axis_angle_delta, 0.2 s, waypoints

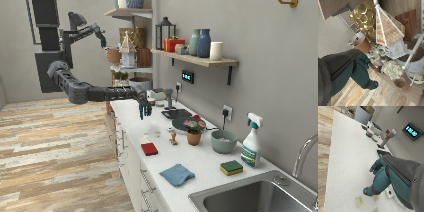R 535 -390 1021, 0 0 -100, 63 77 0, 56, tips 15 11 125, 21 82 125, 4 82 125, -12 83 121. L 439 679 1412, 5 8 -100, -48 -87 -10, 52, tips 15 -13 124, 21 -81 125, 4 -81 126, -13 -81 121. Base. Camera 135 -1716 1571, 34 88 -33, 93 -36 0

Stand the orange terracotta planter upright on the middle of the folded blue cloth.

right position: -0.1 0.0 0.0; rotation: -0.31 0.41 -0.86 0.1; gripper: 5.6; index: 0.0 0.0 0.0; middle: 0.0 0.1 0.0; ring: 0.0 0.0 0.0
left position: 0.0 0.0 -0.1; gripper: 5.2; thumb: 0.0 0.0 0.0; index: 0.0 -0.1 0.0; middle: 0.0 0.0 0.0; ring: 0.0 0.1 0.0
base: 0.0 6.4 0.0
